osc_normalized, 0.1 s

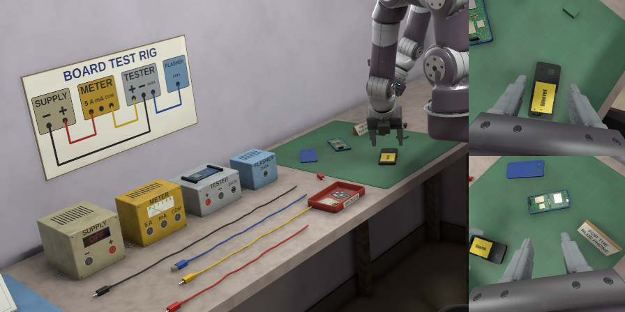R 426 -149 100, 39 41 -82, 71 -70 -1, 45. L 324 -13 58, 17 -47 -86, -94 -34 0, 66. Base. Camera -438 1610 686, 60 -72 -33, -79 -60 -12

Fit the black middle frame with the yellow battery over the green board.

[0.000, 0.000, 0.000, 0.000, 0.000, 0.000, 0.04, 0.004, -0.013, -0.028, 0.000, 0.000, 0.000, -0.40, 0.000, 0.000, 0.000]
